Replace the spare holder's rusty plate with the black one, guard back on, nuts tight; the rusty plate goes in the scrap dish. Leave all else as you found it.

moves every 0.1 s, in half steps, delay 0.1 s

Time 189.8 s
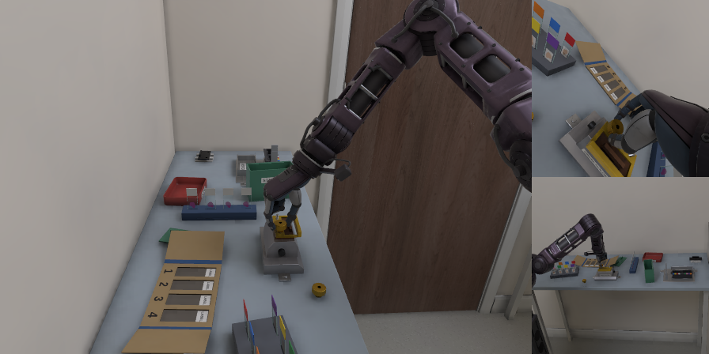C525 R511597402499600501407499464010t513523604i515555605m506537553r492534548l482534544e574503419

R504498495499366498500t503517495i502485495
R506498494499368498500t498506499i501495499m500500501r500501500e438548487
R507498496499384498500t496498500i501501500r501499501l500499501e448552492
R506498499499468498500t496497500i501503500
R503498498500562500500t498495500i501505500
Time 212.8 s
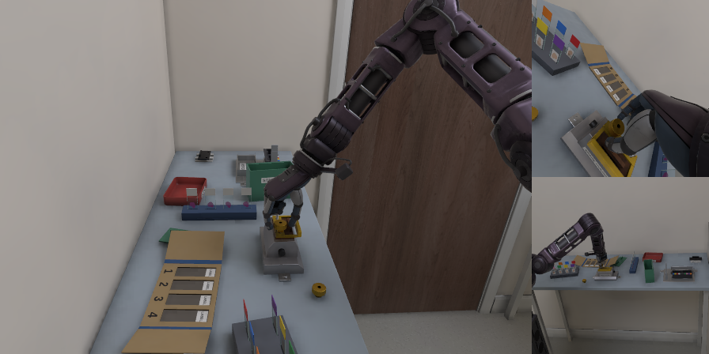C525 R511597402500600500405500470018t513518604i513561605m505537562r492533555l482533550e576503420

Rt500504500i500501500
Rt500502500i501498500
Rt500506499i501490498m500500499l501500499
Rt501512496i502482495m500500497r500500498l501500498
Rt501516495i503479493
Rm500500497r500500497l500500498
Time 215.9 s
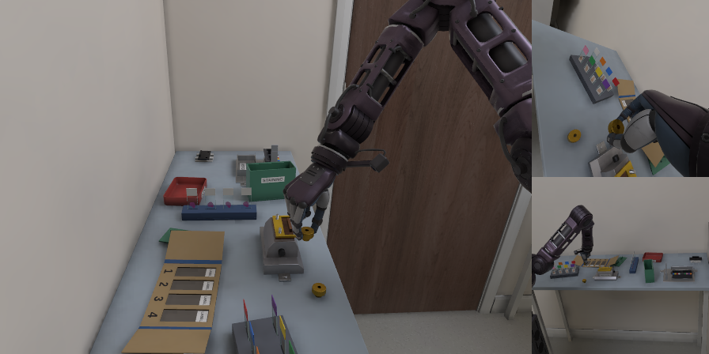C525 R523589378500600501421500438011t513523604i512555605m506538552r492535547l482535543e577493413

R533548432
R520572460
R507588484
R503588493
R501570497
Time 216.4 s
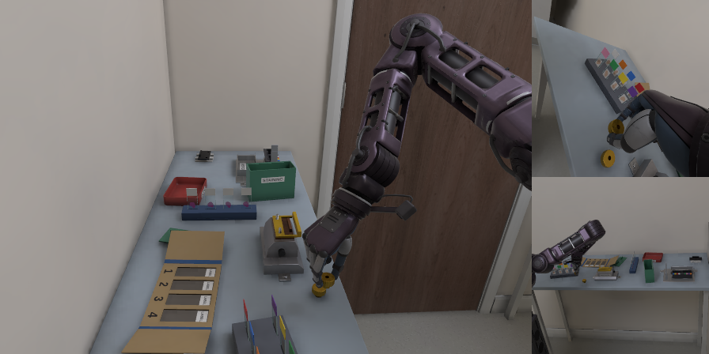C525 R529604366501600500419501441011t513523604i512555605m506538552r492535547l482535543e572513424

R502552499
R501536497
R502528499t500517494r500501499
R499516498
hold
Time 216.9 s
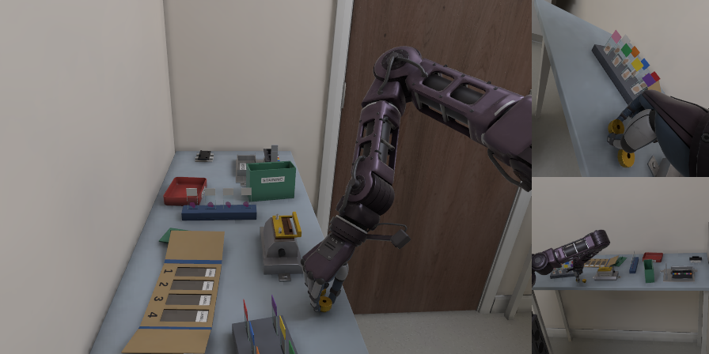C525 R529615366501600500419501441011t513523604i512555605m506538552r492535547l482535543e568528428

R501500497
hold
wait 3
R500500496
hold
hold
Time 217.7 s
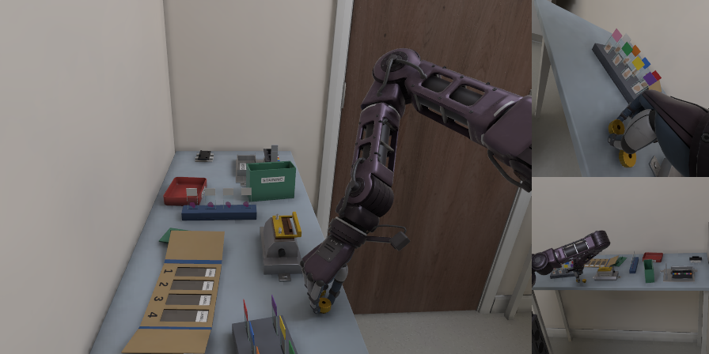C525 R529615366500600500419500441011t512523604i512555605m506538552r492536547l482535543e568529428

hold
Rt502513497i503485496
R501500497t501504499i501495499
Rt500499500i500501500
Rt499497500i499503500
Rt500495500i500505500
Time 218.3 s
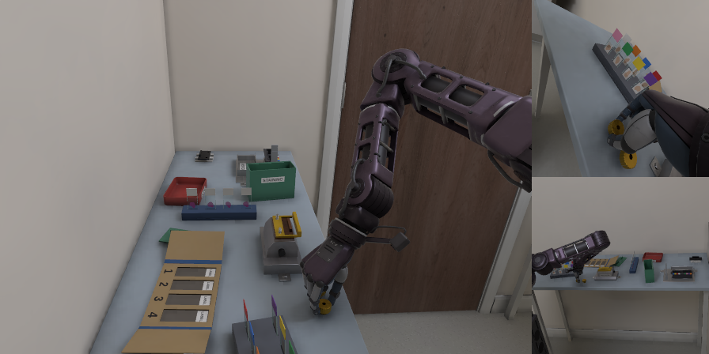C525 R529616366500600500419500441013t512522604i513556606m506538552r492536547l482535543e567529427

Rt500494500i500507500m500499504r500499503l500499503
Rt500496500i500505499m500498506
Rt500498500m500499507r500498506l500498505
R500496500m500500505r500499503l500499503
R500482500m500501504
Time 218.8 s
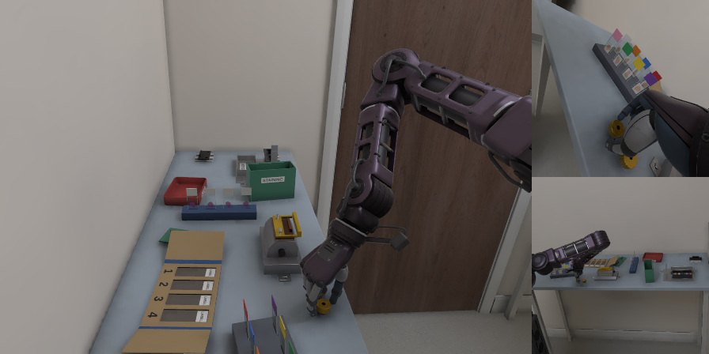C525 R529616366500600500419500441021t512516604i512563605m506536558r492535550l482534546e567529427

R501462497r500500502l501500501
R502436496l501500501e516434488
R502416499t500505500i500495500m500500501r500500503l501500502e527408479
R498408508t501504500i501491500l500500502e538390470
R497412521500504500500t500504500i500496500e547390462
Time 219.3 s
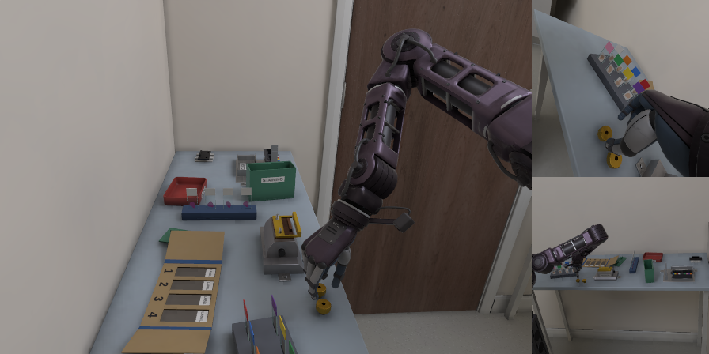C525 R529604366500600500419500441021t512516604i512563605m506537562r492534554l482533549e571517426

R491432550499516503500t500503500i500497500e559414473
R485454578498528504500t500503500i500497500e566446489
R478472605498536504500t500503500e565472502
R476482621498538504500t500499500i500501500e557482505
R476488625500540504500t501505499i501496499e544490503
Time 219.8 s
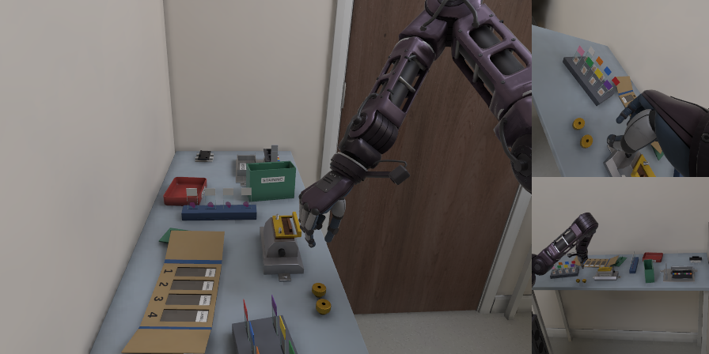C525 R526589380498600498411498455012t512522604i513555605m506537562r492534555l482533550e585499421

R477492622500540504500t500502500i500499500
R479492614500538504500t501506499i501495499
R480492601502532503500t501510497i501490497m500500497r500500498l500500498
R485494575502524503500t500498501i500502501m499500500r500500501l501500500
R489496551501516502500t500503500i500498500r499500500
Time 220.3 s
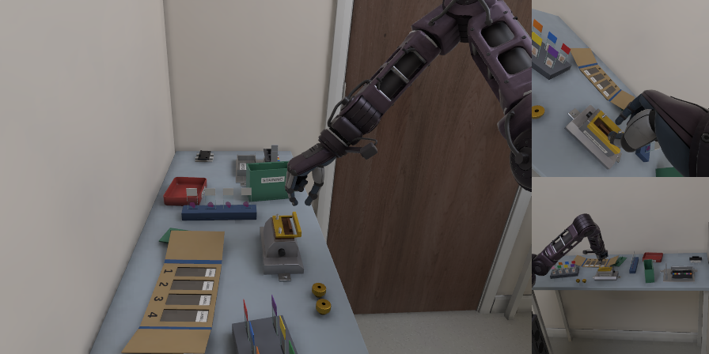C525 R521587409494600498401494485003t513528603i514550604m506537562r492534555l482533550e593498422

R494498525501510502500t499494502i499507502m500500502r500500501l500500501
R498498508i499503501
hold
Rt500499500
hold
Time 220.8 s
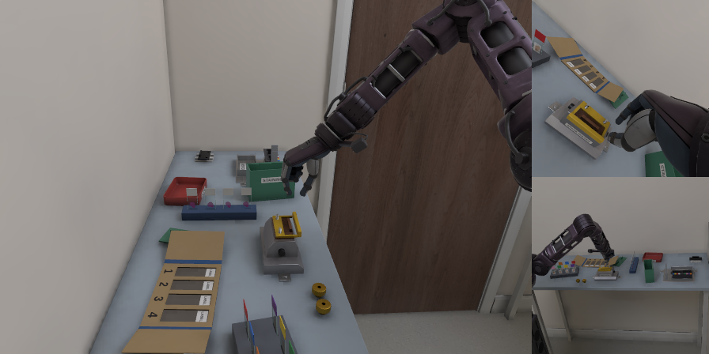C525 R520586417493600499401492493008t512524604i513554605m505537562r492534555l482533550e593498422

R499508498
R499524498
R499538498
R499544498
R499542498
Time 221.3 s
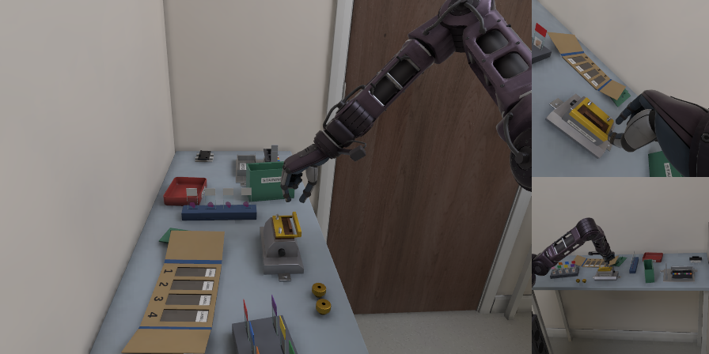C525 R519591417493600499401492492008t513525604i513554605m505537562r492534555l482533550e593503425

R501534497
R501528497t500504500i501495500
R501524497
R499518498t500504500i500494500
R499510498t500504500i500494500
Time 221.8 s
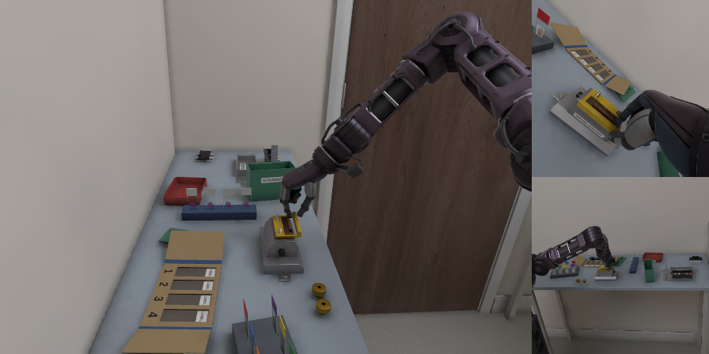C525 R519599417493600499401493492003t513528604i514550606m505537562r492534555l482533550e594512430

Rt500504500i500494500
Rt500500501i501494499
R501498497t500504499i501495498
Rt501509496i502491496m500500498r500500498l500500498
R501488497t501515494i502489495m500500497l501500498
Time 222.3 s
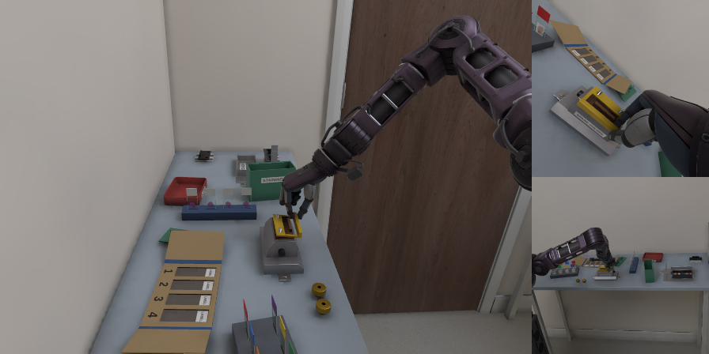C525 R519600417493600499401493492000t513528605i514546606m505537562r492534555l482533550e594514431

R501476497r500500497
R501468497t501513496i502487495m500500497l501501498
R500466500m500500497r500500498
R501458506r500500498l500500498
R504450518
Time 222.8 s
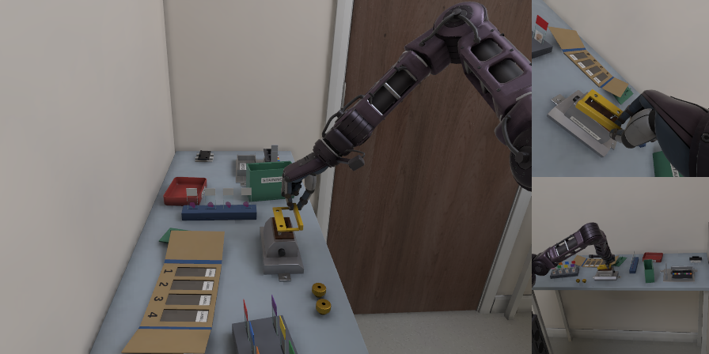C525 R519594417493600499401492492000t512531604i514546606m505537558r492534552l483534547e594508428

R509458549t502512496m500500497r500500498l500500498
R514472580
R520488612r500500498l500501498
R524498626m500500498r500501498
R522518616
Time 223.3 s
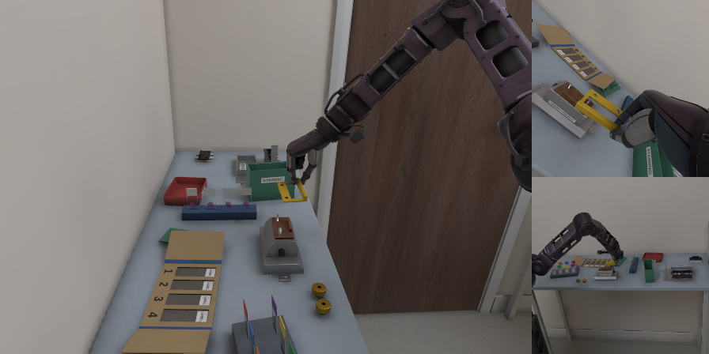C525 R522587435492600499401492492000t512531604i514546606m506537555r492534549l482534544e592497421

R518538590
R510566555
R506586525m500501499r499501499l500501499
R501594506
R500590500
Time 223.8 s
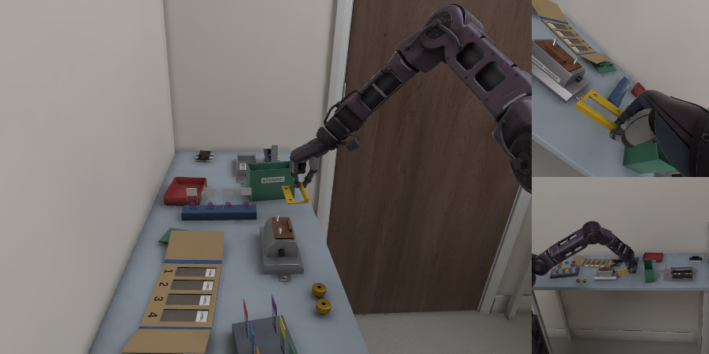C525 R526601451493600499401493492000t512531604i514546606m506538553r492535548l482535543e589509428

R501570497
R500550496
R501534497
R501528497
R501516497
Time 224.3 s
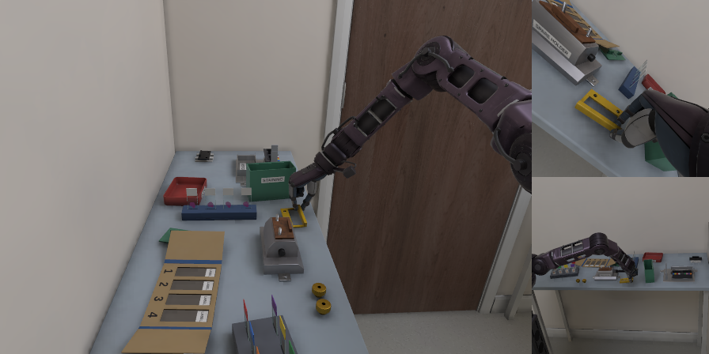C525 R526615451493600499401493492000t512531604i514546606m506538553r491535547l482535543e590523434

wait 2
Rt502509497i501490496
Rt501503499i501497499
Rt500499500i500501500
Rt500497500i500503500
Rt500495500i499505500
Rt500492500i499509499m500498503r500500503l500498502
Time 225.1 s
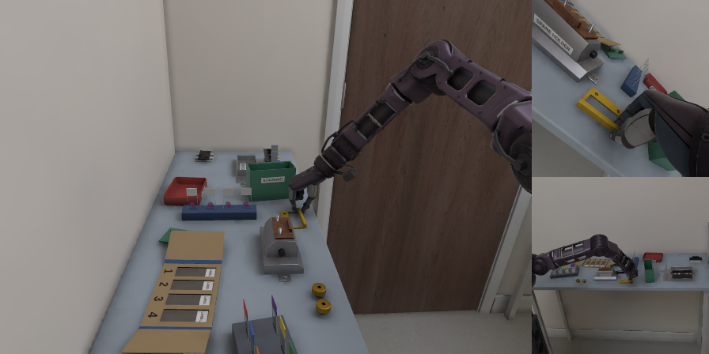C525 R526617451493600499401493492002t512529604i514548606m506538553r491535547l482535543e590525434

Rt500494500i499507499m500499503r500499503l501498503
Rt500495500i499504500m500499506r500499506l500499504
R501498497t500496500m500500504l500499503
R499486498m500500502
R499468498t500499501i500499500m500500502r500500502l500500501
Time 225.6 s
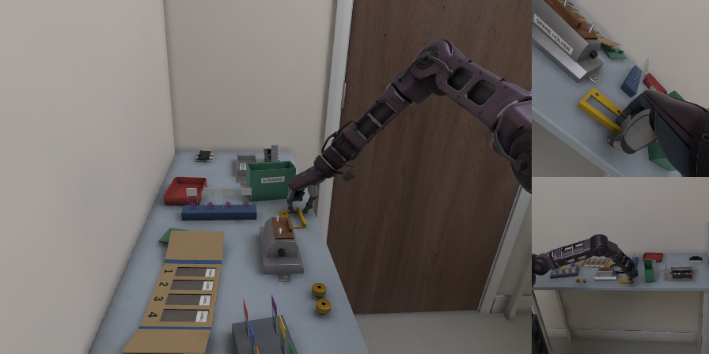C525 R526617451493600499401493492012t512522604i512556605m506536558r491534552l482533547e590525434

R501446497t500503501l501500501
R501428497t500503500l501500501
R501420497m500500502r500500501l501500501
R499422498l500500502
R501438497
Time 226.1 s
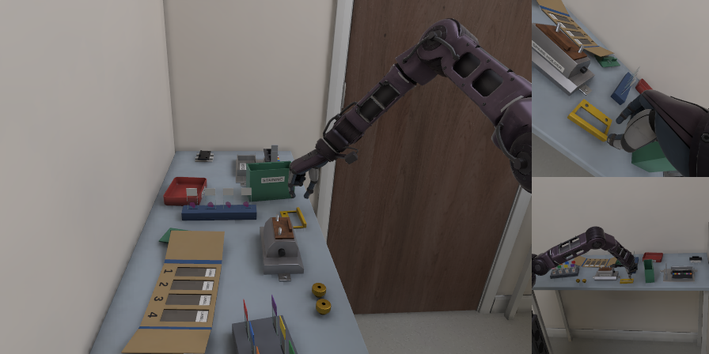C525 R526604451492600500401492493011t512523605i512555606m506536560r491534554l482533548e589513430

R502456499m499500502
R501478497
hold
hold
hold
